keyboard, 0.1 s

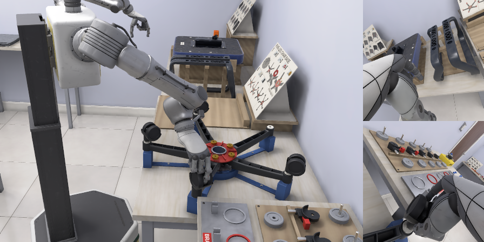R 82 676 939, 6 99 -10, 47 -11 -88, 28, tips 14 22 134, 17 84 135, 7 48 67, -11 47 60. L -225 527 2113, 0 100 0, -92 0 -39, 53, tips 11 -4 134, 17 -98 136, 7 -47 80, -11 -44 71. Base. Camera 1620, 2 46 89, 100 -4 0

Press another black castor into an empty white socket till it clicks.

R> f3 w1 x15 thumb 0 1 0
